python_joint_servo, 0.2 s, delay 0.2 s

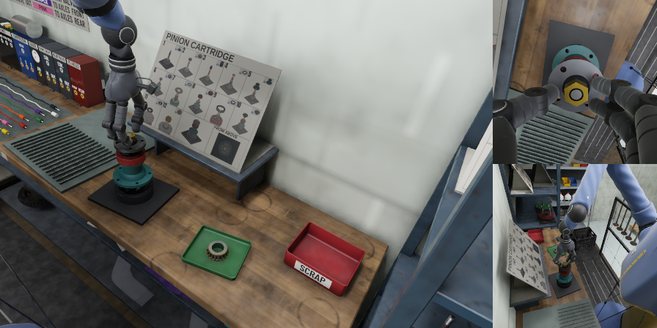R joints 136 5 -116 119 -49 31 -29, 550 132 230, 0 0 -100, -60 -80 0, 39, tips 0 -32 176, 15 30 178, -15 29 178. Torso joints 672. Base. Camera 528 -716 744, 33 74 -59, 94 -33 11
arm.servo_j([2.377, 0.090, -2.032, 2.069, -0.856, 0.536, -0.510])
arm.gripper.move(0.039)
arm.move_thumb(0.000, -0.032, 0.176)
arm.move_index(0.015, 0.030, 0.178)
arm.move_middle(-0.015, 0.029, 0.178)
torso.move(0.672)
base.move(0.000, 0.000, 0.000)

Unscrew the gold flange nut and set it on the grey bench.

arm.servo_j([2.321, 0.112, -1.972, 2.060, -0.945, 0.526, 0.227])
arm.move_thumb(0.000, -0.031, 0.176)
